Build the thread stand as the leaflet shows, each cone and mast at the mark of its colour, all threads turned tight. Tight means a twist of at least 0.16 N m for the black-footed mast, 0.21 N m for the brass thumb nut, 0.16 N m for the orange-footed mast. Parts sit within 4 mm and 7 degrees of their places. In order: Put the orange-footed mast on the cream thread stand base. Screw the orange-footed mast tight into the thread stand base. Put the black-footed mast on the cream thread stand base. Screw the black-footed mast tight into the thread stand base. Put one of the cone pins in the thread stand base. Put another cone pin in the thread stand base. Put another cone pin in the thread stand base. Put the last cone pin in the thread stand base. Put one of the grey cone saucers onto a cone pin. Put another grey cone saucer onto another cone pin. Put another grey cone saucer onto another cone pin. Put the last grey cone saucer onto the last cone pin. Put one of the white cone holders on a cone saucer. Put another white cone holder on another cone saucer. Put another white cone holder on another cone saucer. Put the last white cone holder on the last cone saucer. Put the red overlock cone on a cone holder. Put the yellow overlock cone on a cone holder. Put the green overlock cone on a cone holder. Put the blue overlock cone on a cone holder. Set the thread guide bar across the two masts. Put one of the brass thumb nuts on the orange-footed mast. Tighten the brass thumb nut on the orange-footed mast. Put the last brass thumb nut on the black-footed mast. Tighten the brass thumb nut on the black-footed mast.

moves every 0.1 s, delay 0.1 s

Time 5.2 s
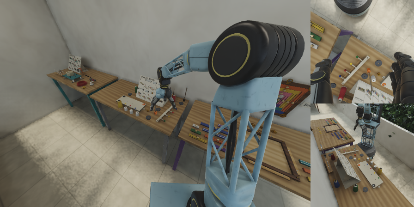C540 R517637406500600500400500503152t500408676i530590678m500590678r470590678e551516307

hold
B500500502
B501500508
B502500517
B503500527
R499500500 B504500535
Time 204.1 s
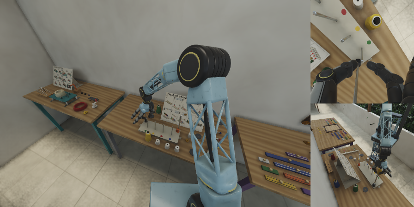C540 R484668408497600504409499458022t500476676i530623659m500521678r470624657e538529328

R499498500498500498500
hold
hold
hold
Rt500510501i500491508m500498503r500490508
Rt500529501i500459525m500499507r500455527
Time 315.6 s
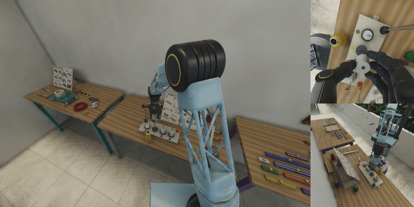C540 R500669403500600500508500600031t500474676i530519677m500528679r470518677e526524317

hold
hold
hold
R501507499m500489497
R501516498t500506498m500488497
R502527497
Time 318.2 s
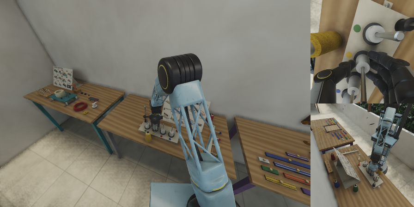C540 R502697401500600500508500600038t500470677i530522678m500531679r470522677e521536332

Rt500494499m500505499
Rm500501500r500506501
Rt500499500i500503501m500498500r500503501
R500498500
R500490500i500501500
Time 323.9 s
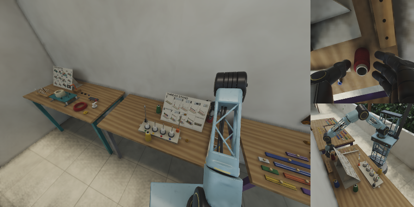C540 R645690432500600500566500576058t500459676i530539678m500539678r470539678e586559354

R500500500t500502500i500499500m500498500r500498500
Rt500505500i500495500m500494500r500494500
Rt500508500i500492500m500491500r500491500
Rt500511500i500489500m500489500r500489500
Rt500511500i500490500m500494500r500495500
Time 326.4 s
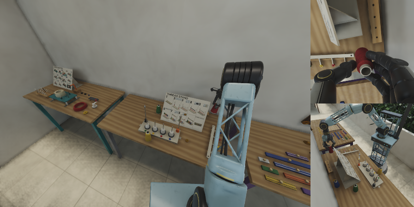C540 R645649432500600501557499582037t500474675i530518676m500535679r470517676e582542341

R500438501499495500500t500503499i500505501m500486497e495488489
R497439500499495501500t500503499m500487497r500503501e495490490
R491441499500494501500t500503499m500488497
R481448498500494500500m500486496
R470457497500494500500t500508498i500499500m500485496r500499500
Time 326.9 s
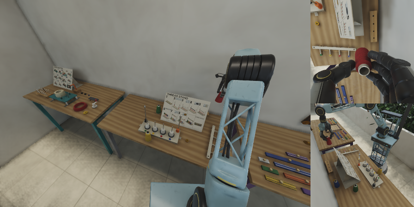C540 R642619432500600501549499587038t500471676i530522677m500532679r470521677e580537335

R457474496499493500500t500510497r500498499
R448490495499493500500t500512496i500498499
R443505494499494500500t500511497m500485497
R442514493499494500500i500499500m500485496
R442519493500495501500i500499500m500484496r500499500
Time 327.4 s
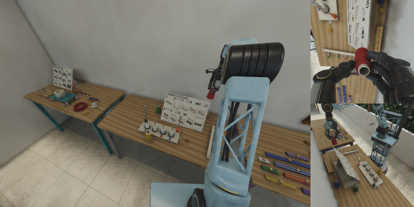C540 R617612429500600500538500592037t500472676i530520676m500532679r470519676e569527326

R443520493500495501500
R444521490500495500500
R444522488500495500500t500509497i500501500m500486496
R444521486500495500500t500508498m500487497r500501500
R445521484500495500500t500507498
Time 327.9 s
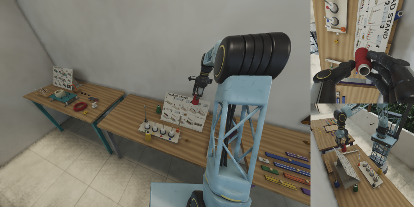C540 R586624424500600500529500596037t500472676i530520676m500532679r470518676e558521317

R446521482500495501500m500485496
R446521480499495501500
R447521479500496500500t500508498
R447522477500496500500
R448521474500495501500t500509498m500485496
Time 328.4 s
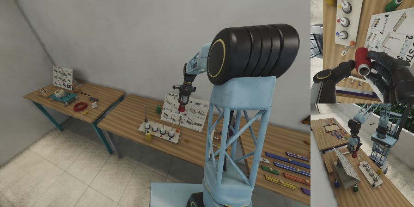C540 R557636413501600501521499598038t500471676i530521676m500532679r470519676e549517309

R449520474500495501500
R450521474500495500500
R451521474499495500500
R457518477499496501500
R465514481500497501500t500507498m500487497
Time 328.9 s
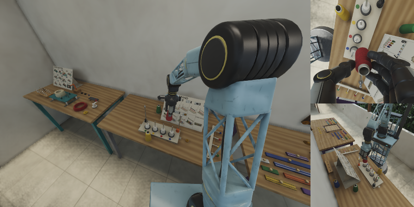C540 R529647399500600500512500599037t500471676i530521676m500532679r470519676e543515303

R476509488500498501500
R485505492500498500500i500501501
R494502497m500486496r500501500
hold
hold
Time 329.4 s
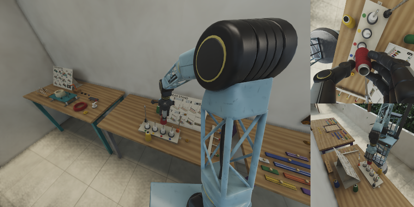C540 R520651394500600500509500600038t500471676i530522677m500532679r470520676e540514302

R501508499
R501518498
R501531498
R501538500e490511521
R501537500
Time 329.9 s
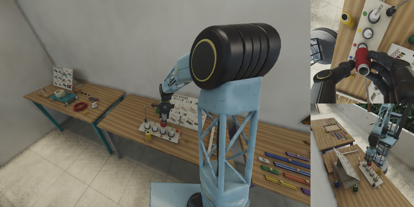C540 R520661394500600500509500600038t500471676i530522677m500532679r470520676e538516306

R500530499t500508498i500499500
R500524499
R500522500m500486496
R500521500
R500520500
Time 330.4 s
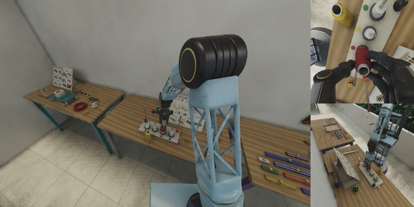C540 R520676394500600500509500600038t500471676i530521677m500532679r470520676e535521315

R500516500
R500512500
Rt500507498m500487497
R500501500m500488497
R500501500t500508498m500487497
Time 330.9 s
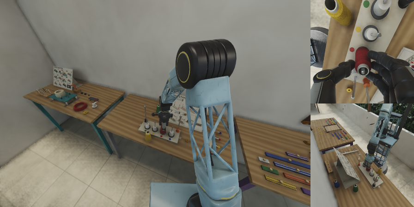C540 R520683394500600500508500600038t500471676i530521677m500531679r470520676e533524320

hold
Rt500507498m500490498
Rt500502499m500496499
Rt500499500m500501500
Ri500501500r500501500
Rt500499500i500502500m500501500r500502500
Rt500499500m500501500
Rt500497500i500504500m500503500r500504500
Rt500493500i500509501m500506500r500510501
Rt500490499i500513500m500508499r500514501
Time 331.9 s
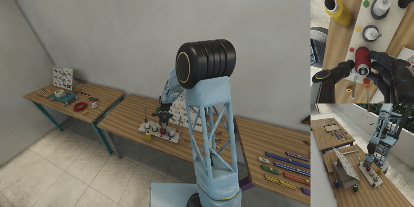C540 R520683394500600500509500600043t500468676i530523677m500534679r470522676e533524320

Ri500512500r500513501
Rt500496500m500502500
Rm500499500
R500499500m500498500
R500491500i500501501m500498500
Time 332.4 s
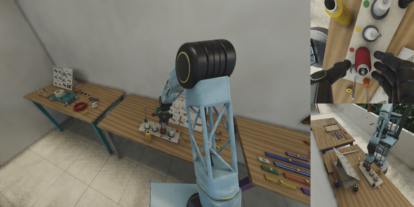C540 R520683394500600500509500600058t500459676i530537678m500541678r470537678e533524320

R500481500500498500500
R496470498500487500500
R490465495500475500500t500499500i500501500m500501500r500502501
R479471491500468500500m500501500
R468482486499465500500r500501500
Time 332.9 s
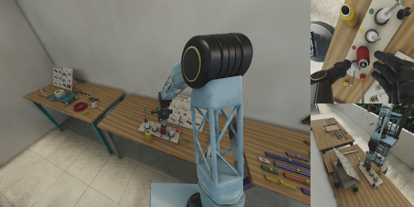C540 R518671393500600501489499599057t500459676i530539678m500539678r470538678e537520313

R457493483499464500500
R452498481500463500500
R453502480500463500500
R457505482499464500500
R469514487499467500500
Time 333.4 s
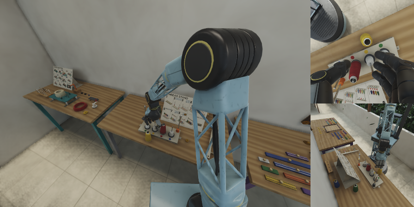C540 R496667384500600501429500570058t500458676i530539678m500540678r470539678e535518309

R480521492500471501500
R490521496500479501500
R497515499500487501500
R500508500
hold
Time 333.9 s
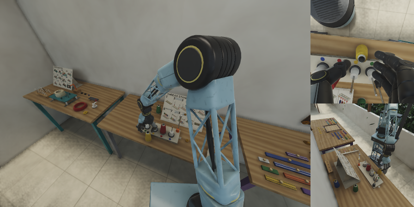C540 R486676380500600500405500530058t500458676i530539678m500540678r470539678e532522315

R500499499500500500500
hold
R500501500
R500508500
R500517500
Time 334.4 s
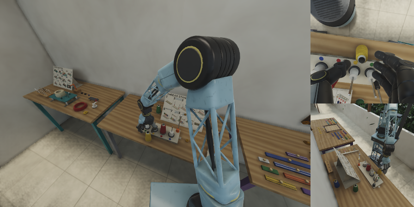C540 R486676380500600500404500529058t500458676i530539678m500540678r470539678e532522316

R501525500
R501528500
R500523500
R500515499
R500507499
